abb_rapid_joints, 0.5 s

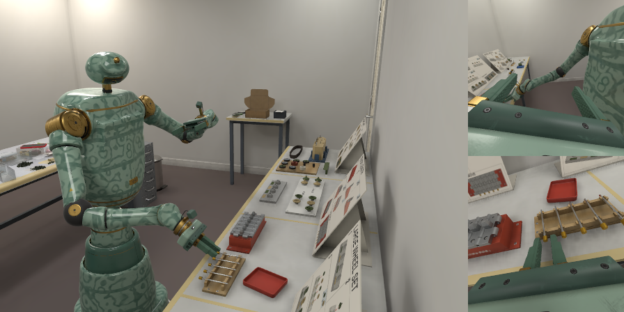R joints 29 27 -36 85 9 -48 -120, 630 -244 828, 85 0 -53, 0 -100 -1, 19. L joints 32 50 -19 125 -69 70 -87, 361 107 1157, -10 -99 -7, -96 11 -25, 110. Torso joints 342. Base. Camera 1032 -1188 1469, -32 90 -28, 94 33 -1
T_ROB_R: MoveAbsJ [29.2,27.1,-36.1,84.8,8.7,-47.9,-120.2], vmax, fine, tool0;
T_ROB_R: g_MoveTo 19.3;
T_ROB_L: MoveAbsJ [32.1,49.7,-19.0,124.8,-69.4,69.8,-86.8], vmax, fine, tool0;
T_ROB_L: g_MoveTo 110.0;
Set_torso [341.5];
Set_base [0.0,0.0,0.0];

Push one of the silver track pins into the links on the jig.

T_ROB_R: MoveAbsJ [29.3,26.8,-36.4,84.0,8.5,-47.6,-120.3], vmax, fine, tool0;
T_ROB_R: g_MoveTo 0.3;
